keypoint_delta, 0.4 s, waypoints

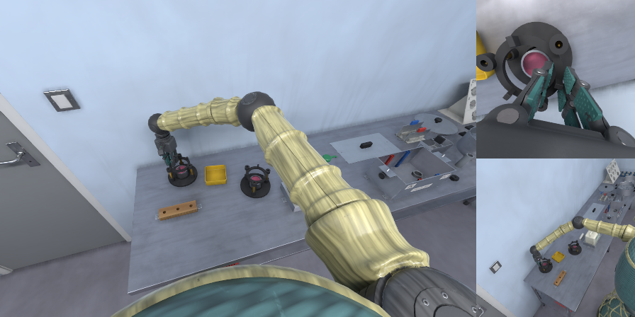R -338 745 713, 1 100 -1, -96 1 29, 20. Base. Head -20 46. Camera 850, 0 71 70, 100 0 0

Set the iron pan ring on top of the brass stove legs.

R500500500525500493475501508 B500500500
